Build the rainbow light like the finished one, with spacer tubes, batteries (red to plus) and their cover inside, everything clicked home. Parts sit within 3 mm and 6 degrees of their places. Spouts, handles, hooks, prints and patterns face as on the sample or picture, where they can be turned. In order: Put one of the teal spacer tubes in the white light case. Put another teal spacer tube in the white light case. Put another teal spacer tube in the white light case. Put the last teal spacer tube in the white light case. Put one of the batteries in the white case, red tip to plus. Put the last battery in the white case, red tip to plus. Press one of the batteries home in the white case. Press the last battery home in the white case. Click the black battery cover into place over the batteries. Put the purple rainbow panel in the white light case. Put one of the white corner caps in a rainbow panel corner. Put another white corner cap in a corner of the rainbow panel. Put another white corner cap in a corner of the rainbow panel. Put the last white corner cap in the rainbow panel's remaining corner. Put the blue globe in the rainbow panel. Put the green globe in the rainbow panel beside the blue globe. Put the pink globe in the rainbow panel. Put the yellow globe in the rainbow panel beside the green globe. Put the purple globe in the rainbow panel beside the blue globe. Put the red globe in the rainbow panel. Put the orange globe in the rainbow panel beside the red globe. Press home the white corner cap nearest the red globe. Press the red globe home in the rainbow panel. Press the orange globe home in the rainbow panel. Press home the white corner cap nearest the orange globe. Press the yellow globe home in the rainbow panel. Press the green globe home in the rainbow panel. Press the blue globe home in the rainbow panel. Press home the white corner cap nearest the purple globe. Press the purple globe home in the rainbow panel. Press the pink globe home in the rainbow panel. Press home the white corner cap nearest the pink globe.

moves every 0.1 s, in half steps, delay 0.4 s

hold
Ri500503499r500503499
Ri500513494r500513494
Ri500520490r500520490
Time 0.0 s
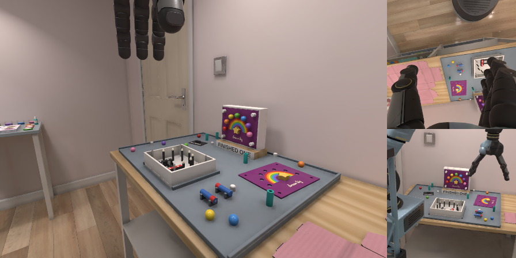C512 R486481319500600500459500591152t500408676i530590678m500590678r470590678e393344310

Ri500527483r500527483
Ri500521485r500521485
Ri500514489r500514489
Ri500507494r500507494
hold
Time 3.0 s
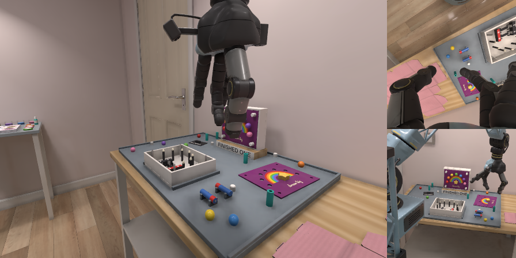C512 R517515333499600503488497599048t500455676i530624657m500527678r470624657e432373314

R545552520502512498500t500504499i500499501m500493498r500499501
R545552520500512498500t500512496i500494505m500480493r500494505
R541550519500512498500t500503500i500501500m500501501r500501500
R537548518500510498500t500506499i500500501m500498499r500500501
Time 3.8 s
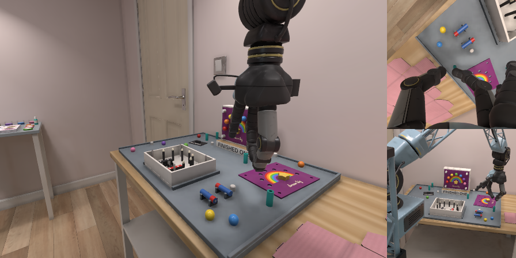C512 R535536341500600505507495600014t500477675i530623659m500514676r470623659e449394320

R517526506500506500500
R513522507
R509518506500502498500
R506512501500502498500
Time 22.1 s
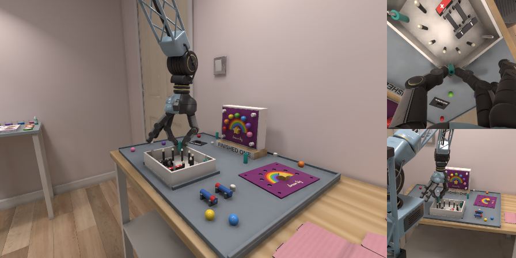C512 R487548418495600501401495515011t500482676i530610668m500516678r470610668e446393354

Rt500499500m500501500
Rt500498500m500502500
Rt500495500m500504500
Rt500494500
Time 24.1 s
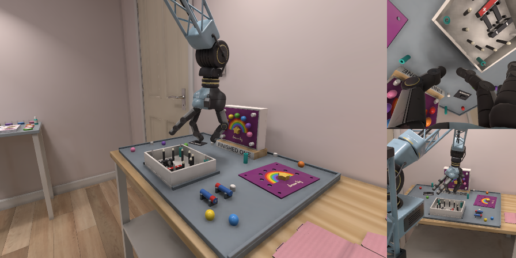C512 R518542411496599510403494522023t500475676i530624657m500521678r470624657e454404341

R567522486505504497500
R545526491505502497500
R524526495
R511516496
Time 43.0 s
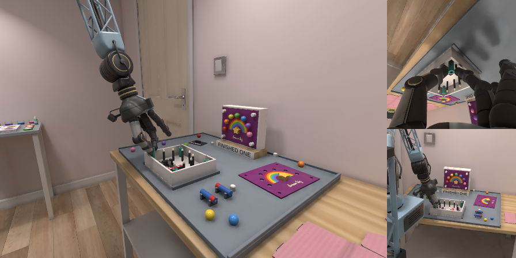C512 R464548401535594498517496599013t500481676i530611667m500517679r470611667e398376405

Rt500495500i500510493r500510493
Rt500495501i500506495r500506495
Rt500495501i500503497r500503497
R500496500i500503497r500503497
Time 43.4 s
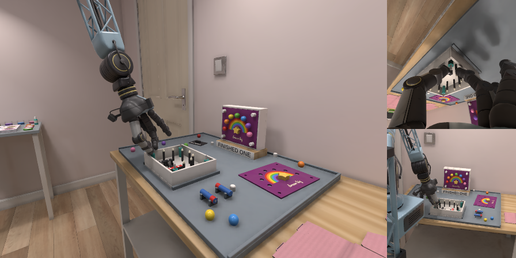C512 R464548401535594498516496599019t500478675i530613666m500520679r470613666e398376405

R500488500i500504496r500504496
R503484497500506500500t500499500
R508486493500516500500t500502500
R513492486500530500500t500503500i500505496r500503497
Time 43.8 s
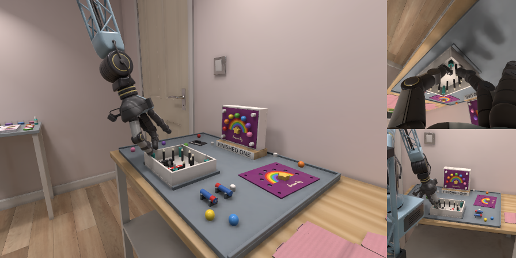C512 R463548401535594498517496599024t500475675i530621660m500522679r470621660e397375405

R518496481500544502500
R522496476502556502500i500503498
R526498473502562502500
R529498471502566502500r500503497e495530532
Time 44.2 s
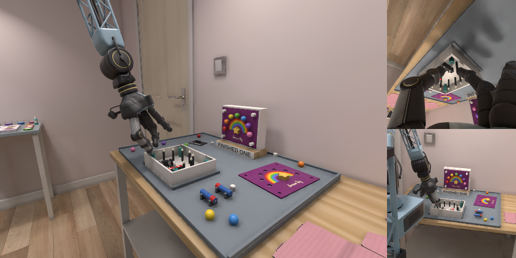C512 R464545400535594496524496597025t500473676i530622660m500522679r470621660e396374405

R529498469499568504500e499534533
R529498471501568504500e506536528
R529498469502566502500r500503497e516536522
R531498470502566502500e521536517
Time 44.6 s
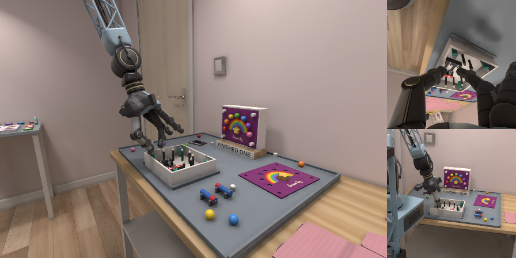C512 R468544396530594485555495584023t500475676i530625656m500522679r470621661e395377408

R531498468502566502500r500503497e528536512
R531500468502568500500r500503497
R530500466504568501500r500503497
R530500466504568501500
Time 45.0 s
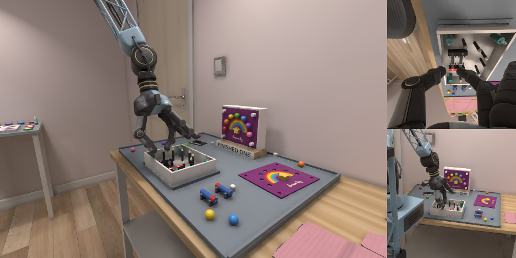C512 R475544388516595474590497543023t500475676i530624658m500522679r470619662e398385414

R530498466504566501500
R530500468504566501500
R530500468504566499500r500506495
R530502464502566498500e544534487
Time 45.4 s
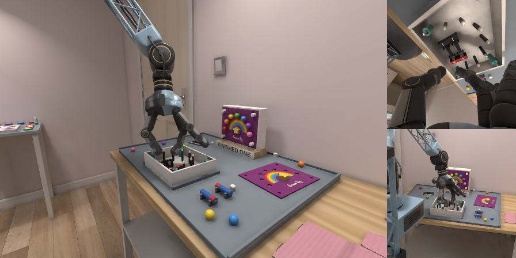C512 R480544382501596471600498496023t500475676i530624658m500522679r470616664e405392414

R528502463502566498500e542532485
R528502467504568499500r500505496e543530479
R528500465504568499500r500505496
R528502465504566499500r500505496
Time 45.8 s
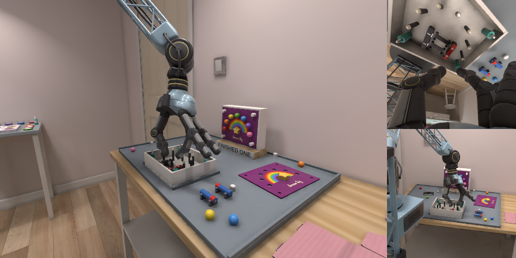C512 R486544376488596476587498451023t500475676i530624658m500522679r470617664e414399412

R528502465503566497500r500504496
R526502465503568497500
R526504465503568497500r500503497
R528506465503566497500e532518474
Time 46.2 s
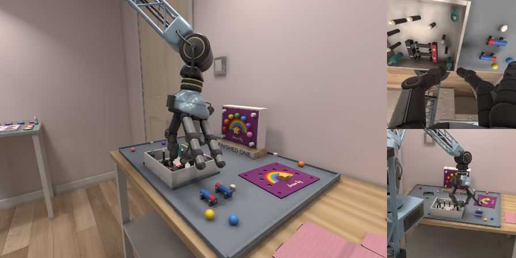C512 R492544369480597486554499416023t500475676i530624658m500522679r470622660e423404407

R528506465501566496500e529520478
R526506467501568496500r500504496e525516479
R524506466501568496500e524512476
R526508465501566496500e521512478
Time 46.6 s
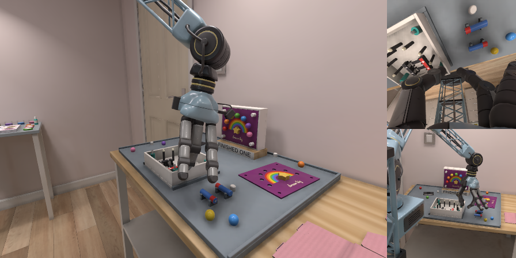C512 R497545362478597498509500400023t500475676i530624658m500522679r470622660e430408401

R526510467499564496500r500503497
R523514470499560496500
R518514473499554496500r500503497
R515514477499544496500
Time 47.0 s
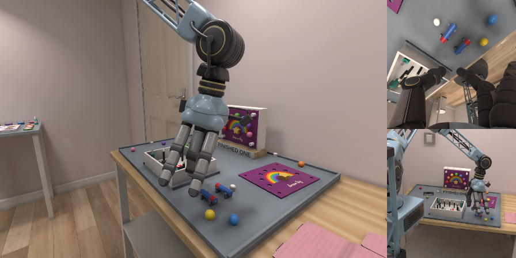C512 R503546356481598508462500408023t500475676i530624658m500522679r470622660e436411396

R512516484498534498500
R508516490500522498500r500503497e508518500
R506516493500512500500e506516501
R501510496
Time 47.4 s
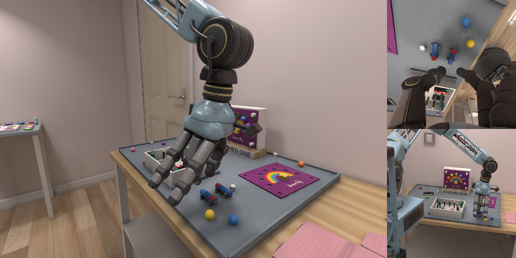C512 R507549350488598514428501431023t500475676i530624658m500522679r470621660e439414393

Rr500503497
R500500500
Rr500503497
Rr500503497
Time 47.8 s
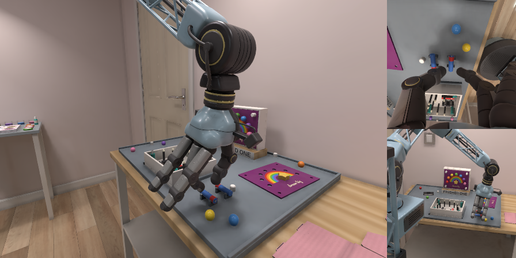C512 R509552348491598515419501441023t500475676i530624658m500522679r470620661e440416393

Rr500503497
Rr500503497
hold
hold
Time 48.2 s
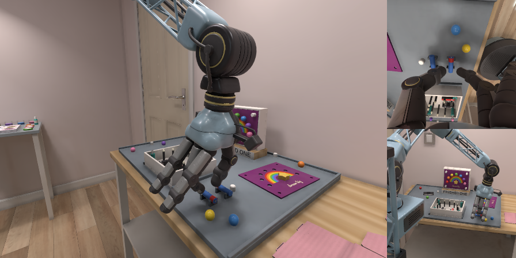C512 R509552348491598515419501441023t500475676i530624658m500522679r470617663e440417393

R498506502t500501500
R497514503r500506495
R498522502
R500524502
R500522500r500505496
R500518500r500505496
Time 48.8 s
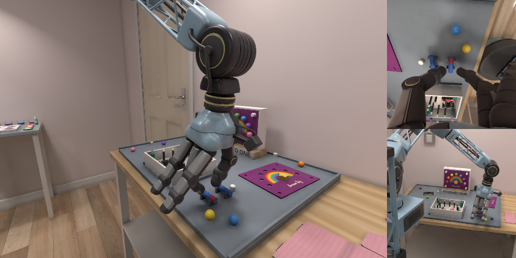C512 R509554348491598515419501441023t500476676i530624658m500522679r470616664e441417393

R500510500r500505496
R500504500r500504496
hold
R500500500r500503497
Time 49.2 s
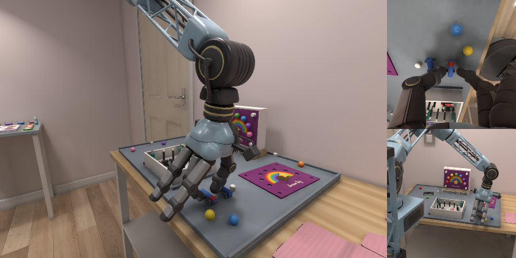C512 R509558348490598515419501441022t500476676i530624658m500522679r470620661e442419392

hold
Rr500505496
R500500500
Rt500503500i500501499m500495499r500502498
Rt500505500m500494499
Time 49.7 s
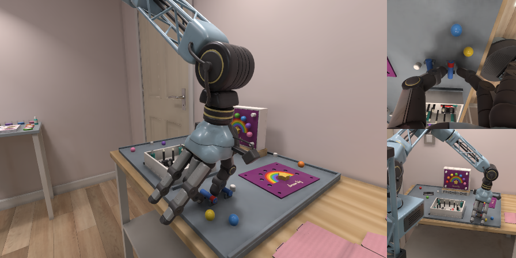C512 R509559348491598515419501441022t500476676i530624658m500522679r470622660e442420392

Rm500494500
Rt500505500m500495500
Rt500500501m500495500
R500500500t500499500m500495500
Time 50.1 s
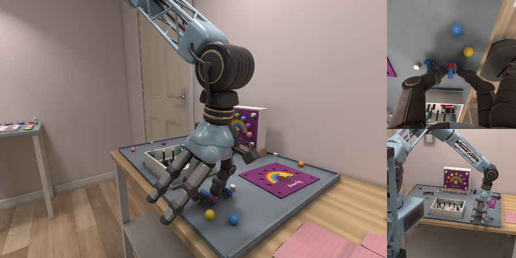C512 R509559348491598515419501441019t500477676i530624658m500520678r470625657e442420392

Rt500502499m500498499
Rt500505498i500499501m500496498r500495504
Ri500497503m500497498r500493506
Rt500505499i500496504m500496499r500493506
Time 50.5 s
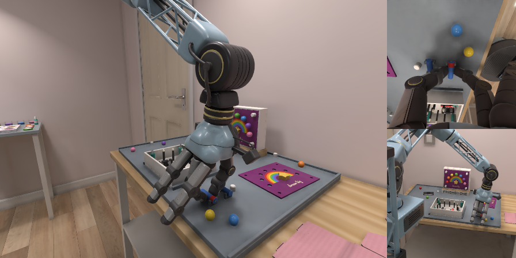C512 R509559348491598515419501441011t500480676i530623658m500514678r470625657e442420392

Ri500496503m500495498r500492506
R500498500i500497503
R500494500r500496503
R500488500i500501499r500497502
